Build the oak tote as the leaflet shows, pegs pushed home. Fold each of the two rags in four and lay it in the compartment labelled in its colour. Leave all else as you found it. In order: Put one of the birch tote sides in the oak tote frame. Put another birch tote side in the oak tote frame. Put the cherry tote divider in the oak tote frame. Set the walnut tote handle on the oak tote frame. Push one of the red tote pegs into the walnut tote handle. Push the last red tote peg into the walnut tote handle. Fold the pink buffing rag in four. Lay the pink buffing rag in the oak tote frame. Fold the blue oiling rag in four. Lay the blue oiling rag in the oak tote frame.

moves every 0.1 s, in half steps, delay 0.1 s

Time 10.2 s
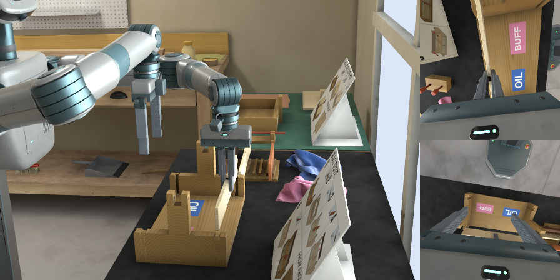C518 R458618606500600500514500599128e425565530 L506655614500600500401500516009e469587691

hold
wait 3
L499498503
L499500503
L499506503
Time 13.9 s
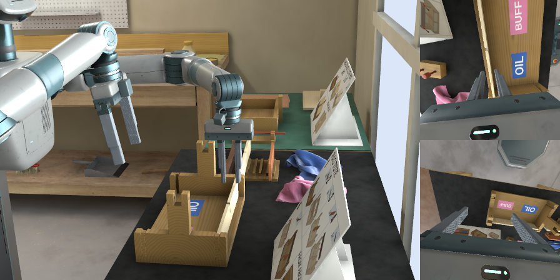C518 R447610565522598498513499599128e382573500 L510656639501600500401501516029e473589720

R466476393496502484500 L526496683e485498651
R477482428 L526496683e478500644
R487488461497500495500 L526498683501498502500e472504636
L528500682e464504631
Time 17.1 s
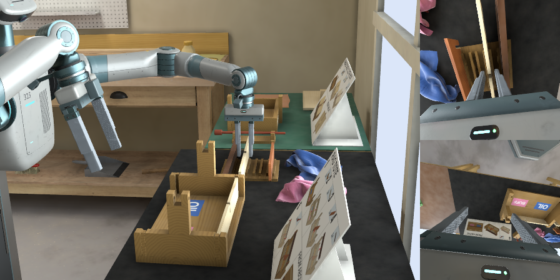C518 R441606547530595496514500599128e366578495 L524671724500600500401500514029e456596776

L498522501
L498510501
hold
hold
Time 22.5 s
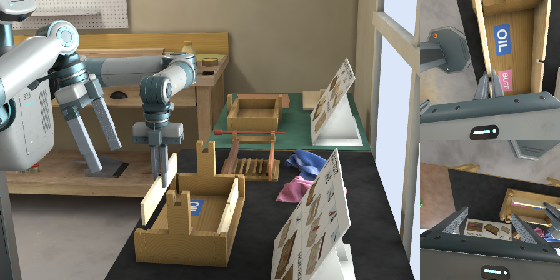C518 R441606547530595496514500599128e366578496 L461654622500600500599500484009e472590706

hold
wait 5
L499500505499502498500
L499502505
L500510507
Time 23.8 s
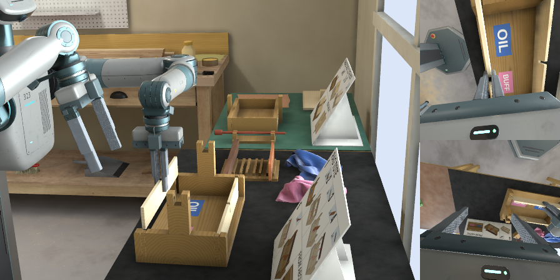C518 R441606547530595496514500599128e366578496 L461658623501600500599499484009e472592707

L498550504
L499558503
L498560501497500499500
L499552503
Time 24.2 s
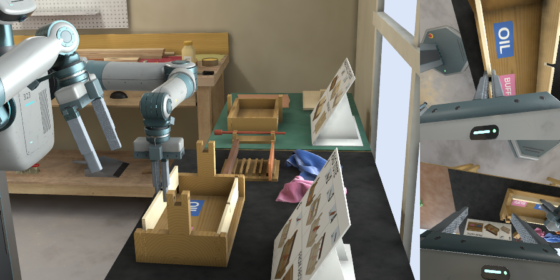C518 R441606547530595496514500599128e366578496 L461667623501600499599499484009e472598707

L498540504
L499526503
hold
L498506501500500500500
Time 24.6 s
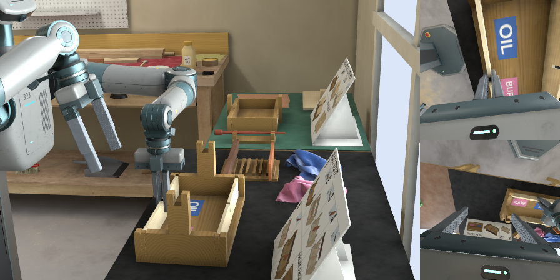C518 R441606547530595496514500599128e366578496 L461673623501600499599499484009e472602708

hold
hold
hold
L498498501
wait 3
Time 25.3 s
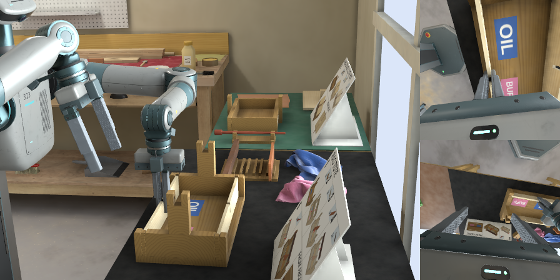C518 R441606547530595496514500599128e366578496 L461673623501600499599499484009e472602708

hold
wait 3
L499498503500500500520
hold
hold
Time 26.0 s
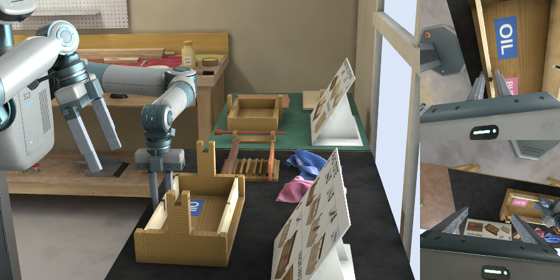C518 R441606547530595496514500599128e366578496 L461673623501600499599499484029e472602708

L498492504
L498480504
L500456504
L505426509
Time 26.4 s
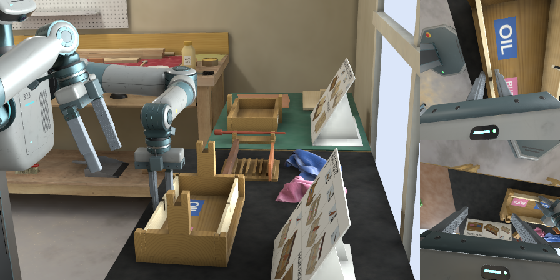C518 R441606547530595496514500599128e366578496 L461671623501600499599499484029e472601708

L518398524
L535382545
L557378571
L576384593
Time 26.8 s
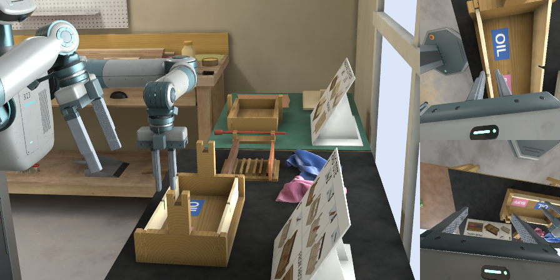C518 R441606547530595496514500599128e366578496 L466653628501600499599499484029e473590714

L590392610
L597398617e490442600
L602408622
L604420625
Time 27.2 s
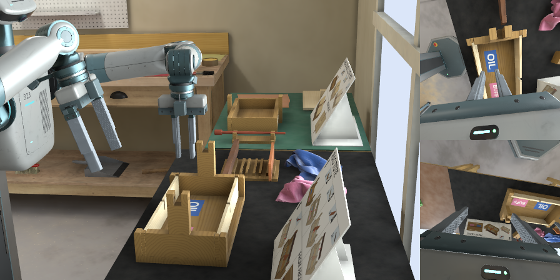C518 R441606547530595496514500599128e366578496 L482636647501600499599499484029e471581731

L608444629502498499500
L611466634
L614494635
L615516637501498502500e484518569
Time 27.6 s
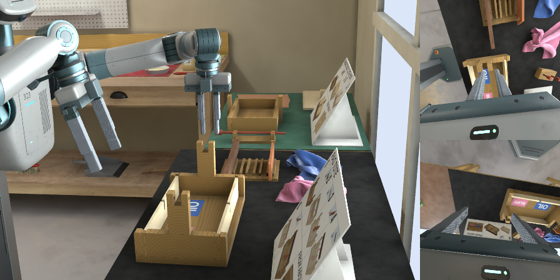C518 R441606547530595496514500599128e366578495 L500629668501600499599499484029e468579746

L611540634e485524562
L610556633
L609568631
L609574631
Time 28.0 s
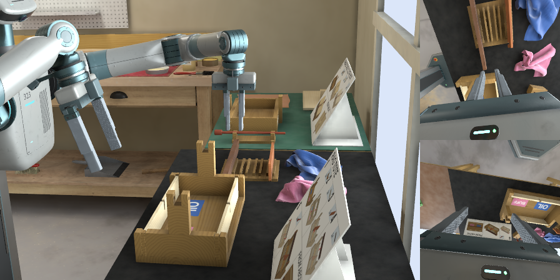C518 R441606547530595496514500599128e366578495 L518637689499600499599501485029e466584755

L608576629502498496500
L607576627
L600576618
L587574604e509530479
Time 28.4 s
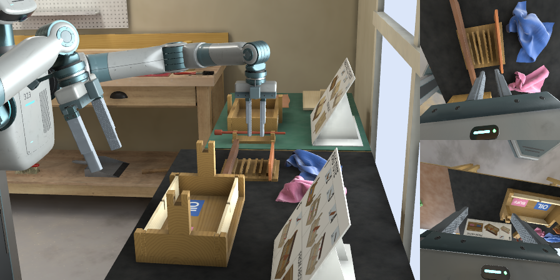C518 R441606547530595496514500599128e366578495 L536649710499600499599501486029e466590758

L566568580
L544560553
L523546528
L509532511
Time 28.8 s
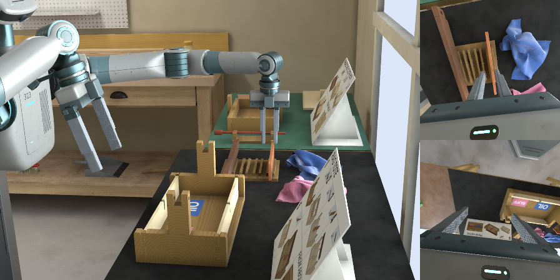C518 R441606547530595496514500599128e366578495 L545660721500600500599500486029e467595755

L502518503
hold
L498502501500500500500
hold
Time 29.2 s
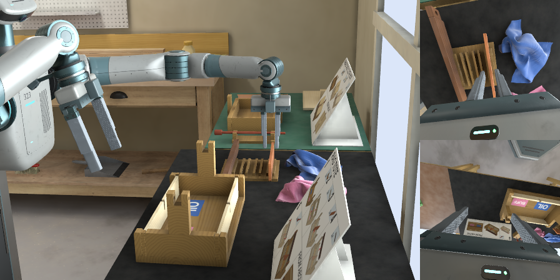C518 R441606547530595496514500599128e366578495 L546662721500600500599500486029e467596755

L498498501
hold
L498500501
L498508501
L498520501
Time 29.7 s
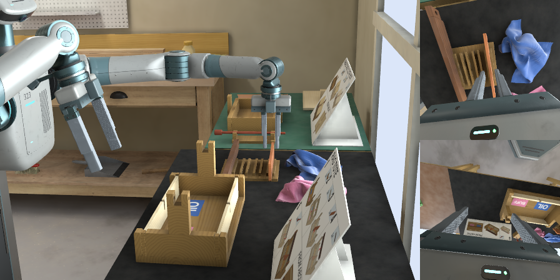C518 R441606547530595496514500599128e366578495 L546663721500600500599500486029e467596755

L498540501
L501554502
L501556502
L501550502
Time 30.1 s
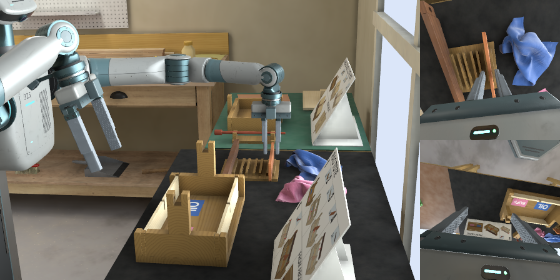C518 R441606547530595496514500599128e366578495 L546669721500600500599500486029e467599754

L498534501
L498522501
hold
hold
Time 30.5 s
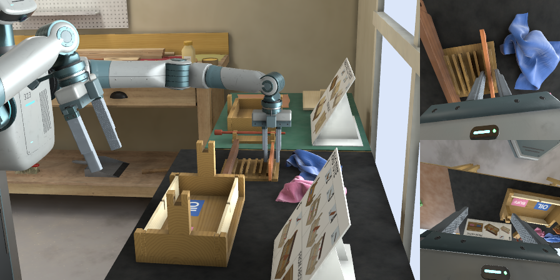C518 R441606547530595496514500599128e366578495 L546675721500600500599500486029e467603753

hold
L497498502500500500471
hold
hold
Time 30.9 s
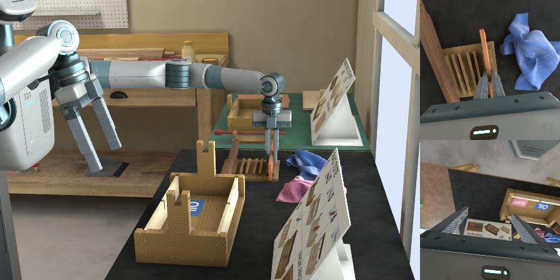C518 R441606547530595496514500599128e366578495 L546675721500600500599500486008e467603753

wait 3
L498490501
L497478499
L497450499500498500500
L495424496e502460496
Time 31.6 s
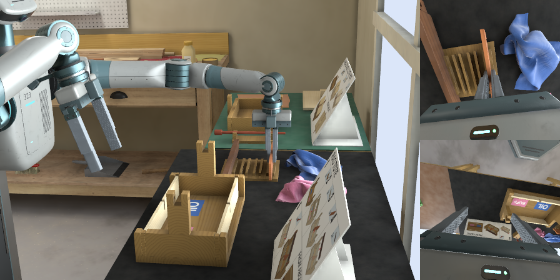C518 R441606547530595496514500599128e366578495 L546674721500600500599500486008e467602753

L486396483500492500500e503446498
Re503498501 L473382465500484500500e502438499
L455380434500470500500e501438497
L440388407500460500500
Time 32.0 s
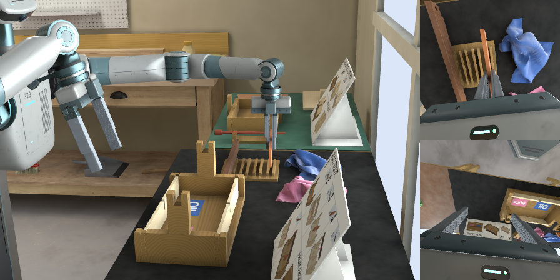C518 R441606547530595496514500599128e366578495 L544658718500600500600500491008e467592755

L425400384500450500500
L417410370499444503500
L410414363499440503500
L410416358499438503500e511456443
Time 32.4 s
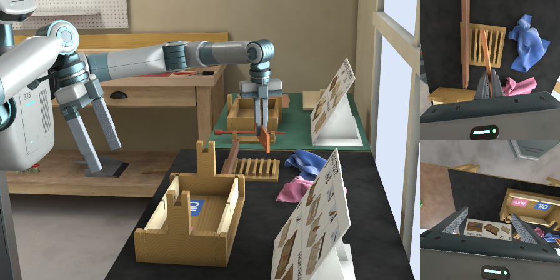C518 R441606547530595496514500599128e366578495 L533642699501600501598499519008e467585752

L407418357498438501500
L408420359498438501500
L407430357498436501500
L408444355498436501500e512464408
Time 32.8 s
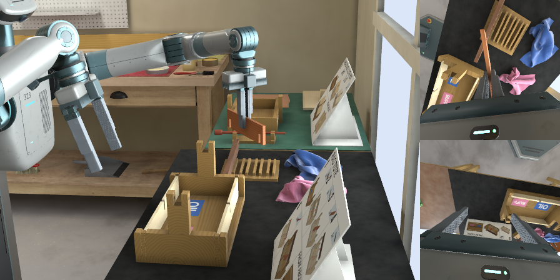C518 R441606547530595496514500599128e366578495 L518629676501600500585499552008e469578742

L407468353498436501500e511472402
L407492353498436501500e509482398
L408526359498438501500e508502401
L412554366498440501500
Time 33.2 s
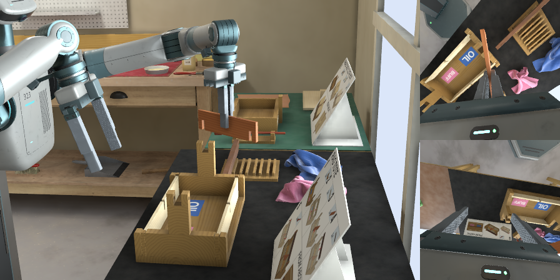C518 R441606547530595496514500599128e366578496 L504624651500600500561499579008e471574726

L417584375498442501500
L424602382498446501500
L432610396498452501500
L442606411498460501500
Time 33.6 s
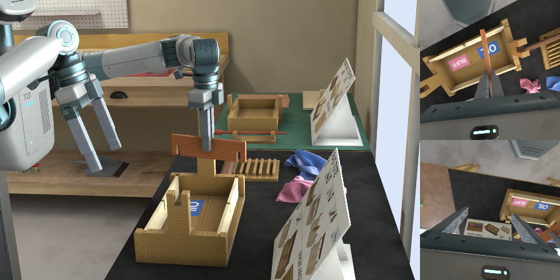C518 R441606547530595496514500599128e366578496 L491637630500600501533500594008e472581711

L456590435499472498500
L469574458499480498500e498542460
L481550479e498526480
L492530493
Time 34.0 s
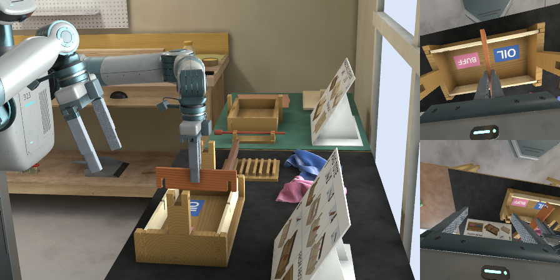C518 R441606547530595496514500599128e366577496 L484653619500600501517499599008e472588703

L496514500
hold
hold
L498498501
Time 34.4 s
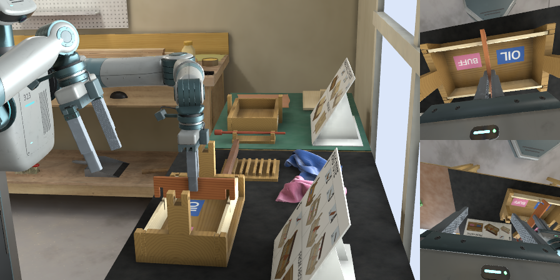C518 R441606547530595496514500599128e366578496 L484656619500600500516500599008e472589703

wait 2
L499500503
L499502503
L499508503
L499512503
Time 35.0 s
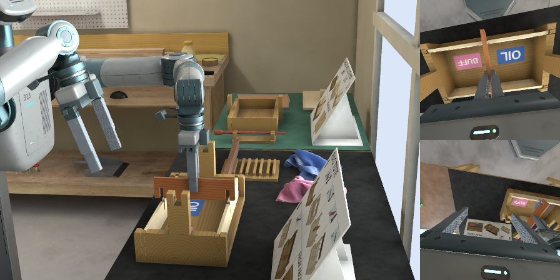C518 R441606547530595496514500599128e366578496 L484656618500600500516500599008e472589703

L498520501
L498526501
L498536501
L499546503
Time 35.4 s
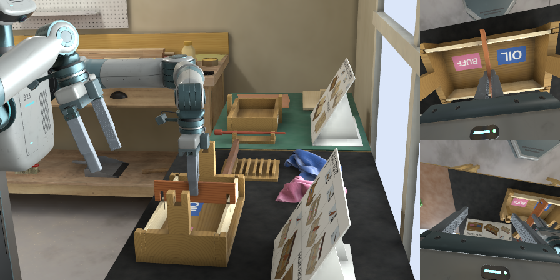C518 R441606547530595496514500599128e366578496 L484660618500600500516500599008e472592703

L499554503
L499558503498500501500
L499550503
L498540501
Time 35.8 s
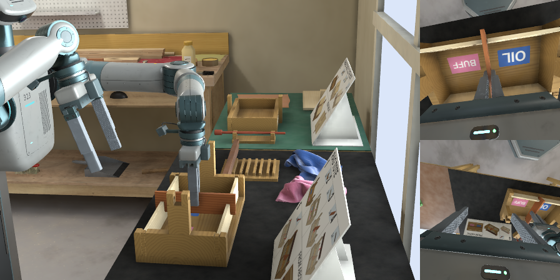C518 R441606547530595496514500599128e366578496 L484669618500600500516500599008e472598703

L497524502
L497512502
hold
hold
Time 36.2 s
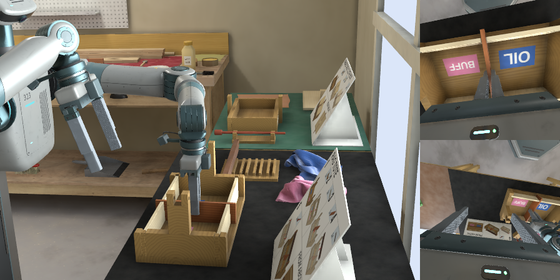C518 R441606547530595496514500599128e366578496 L484673618500600500516500599008e471600703

hold
L499500503501500502521
hold
hold
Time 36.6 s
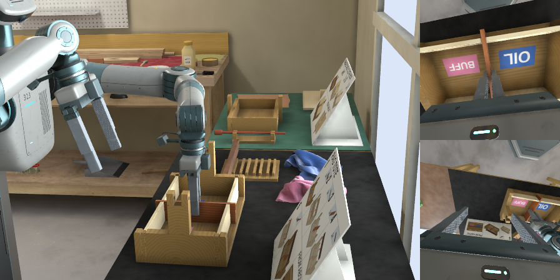C518 R441606547530595496514500599128e366578496 L484673618500600500516500599029e471600703

hold
L497496502
L497484502
L498468504e501478497
L500436509499502498500e503460501
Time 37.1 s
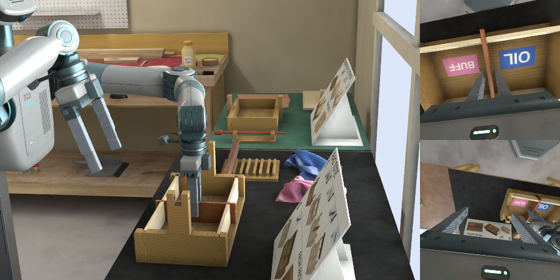C518 R441606547530595496514500599128e366578496 L484672618499600500516500599029e471599703

L504408519499506498500e503444517
L508382539500516500500e504430535
L515370563500526500509
L521366594500538500500
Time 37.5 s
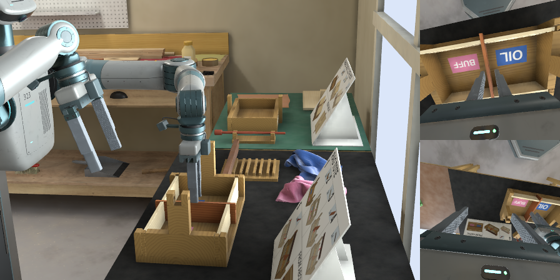C518 R441606547530595496514500599128e366577496 L485658622500600500521500598029e472589708

L527370616500546500500
L531382634500554500496
L535398646501558502500
L537422654501564502500e485470624
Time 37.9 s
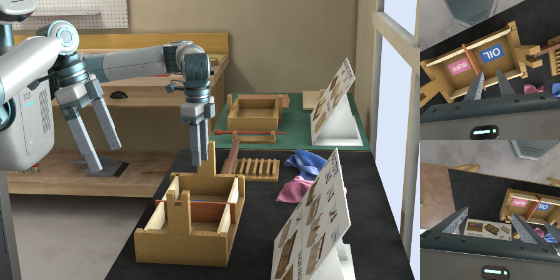C518 R441606547530595496514500599128e366577496 L489640637501600499542500591036e472581721

L540446663501566502504e479482629
L542476670502570499500
L542500674502570499500
L541528672502570499500
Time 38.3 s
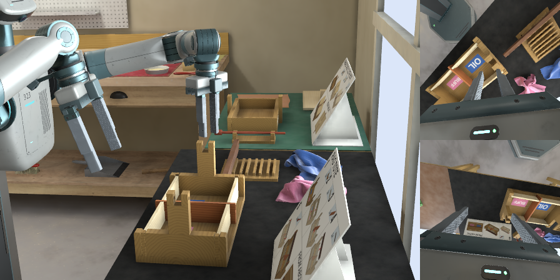C518 R441606547530595496514500599128e366578495 L496629666500600499575500566038e468578749

L539548669503568501500
L538570663500568500500
L538582660500566500500e453554607
L538592656500564500500e449550600
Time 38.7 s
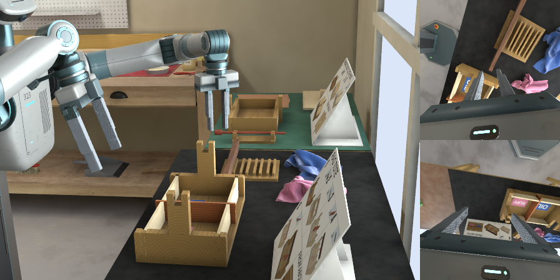C518 R441606547530595496514500599128e366578495 L503637693500600499595500533038e460587769

L537594654502562499500
L532592636502556499500
L527586616502548499500
L520574583502534499500
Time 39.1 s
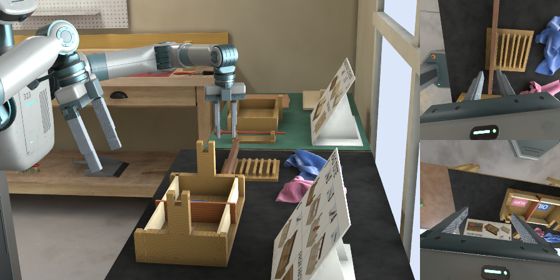C518 R441606547530595496514500599128e366578495 L509653717499600500600501499038e452594782

L512560553501522497500
L504544528501512497500
L500528512
hold
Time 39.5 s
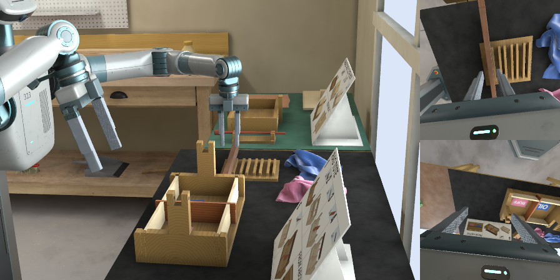C518 R441606547530595496514500599128e366578495 L511663726500600500599500486038e449598786

L498504501500500500500
hold
hold
hold
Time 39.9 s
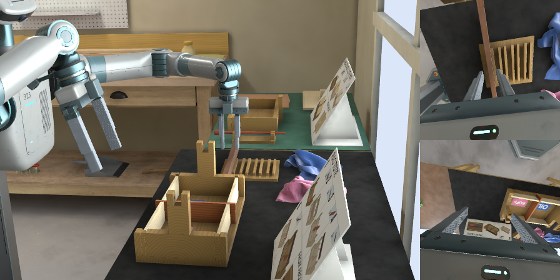C518 R441606547530595496514500599128e366578495 L511664727500600500599500486038e449599786

hold
hold
L499498498
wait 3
L498508501
L498520501
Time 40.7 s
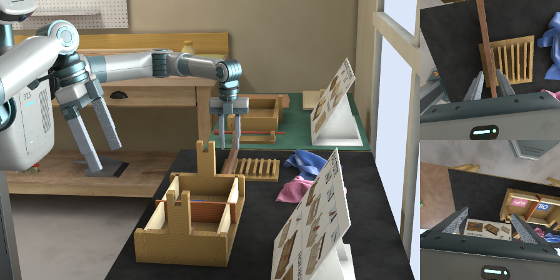C518 R441606547530595496514500599128e366578495 L511664726500600500599500486038e450599785

L500538500
L500552500
L500556500e503520494
L500550500
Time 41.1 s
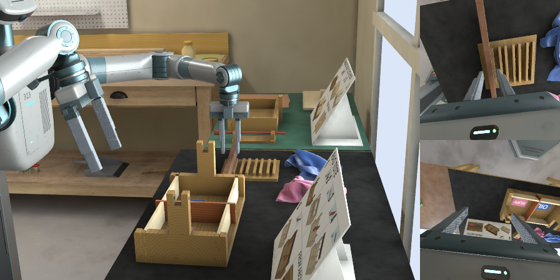C518 R441606547530595496514500599128e366578495 L511669726500600500599500486038e450601785

L500536500
L500522500499500498500
L498510501
hold
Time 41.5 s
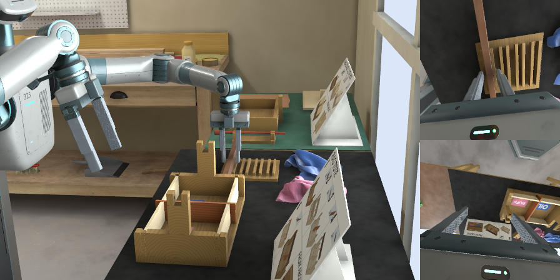C518 R441606547530595496514500599128e366578495 L512676726500600500599500486038e450604785

hold
L498498501500500500462
hold
hold
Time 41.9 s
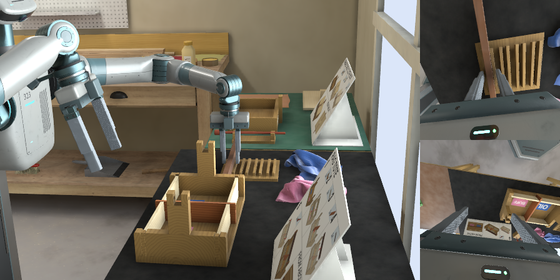C518 R441606547530595496514500599128e366578495 L511677726500600500599500486017e450604785

hold
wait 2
L498490501
L498478501
L497450499
